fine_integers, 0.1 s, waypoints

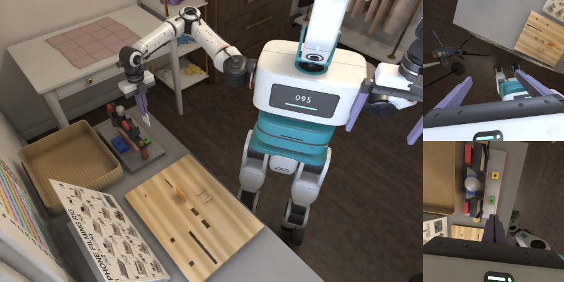R 147 -598 222, 1 1 -100, -86 52 0, 2. L 325 183 536, 0 0 -100, 0 -100 0, 128. Base. Camera 915 -40 1052, -63 -22 -75, -32 95 -1
14682,-59784,22208,-15396,27281,53,166,32471,18291,53598,31392,16,-2,12800,0,0,0

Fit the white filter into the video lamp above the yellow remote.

10890,-64213,24208,-15414,27347,-64,8,32494,18273,53630,31395,16,6,12800,-15,-25,-4
